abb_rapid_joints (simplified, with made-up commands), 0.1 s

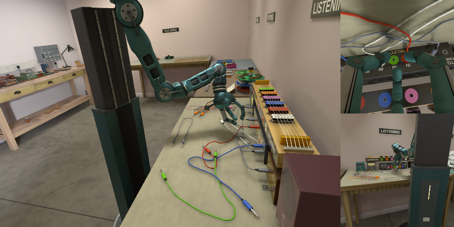R joints -44 11 99 -29 -114 -34, 435 240 95, 47 25 -85, 19 91 37, 28, tips 0 -23 153, 20 11 152, -19 11 152. Torso joints 811. Base. Camera 705 -618 505, -57 73 -38, 81 58 -10
MoveAbsJ [-43.5,11.3,99.2,-29.5,-113.8,-33.7], v10, fine, tool0;
g_MoveTo 28.4;
Set_thumb [0.0,-22.5,152.6];
Set_index [19.9,11.5,152.3];
Set_middle [-19.1,11.0,152.1];
Set_torso [811.2];
Set_base [0.0,0.0,0.0];

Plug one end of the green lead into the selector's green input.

MoveAbsJ [-39.1,7.6,104.1,-17.9,-113.8,-16.7], v500, fine, tool0;
g_MoveTo 28.7;
Set_thumb [0.0,-22.2,152.0];
Set_index [20.2,11.8,152.6];
Set_middle [-19.6,10.7,152.2];
Set_base [0.3,0.0,0.0];
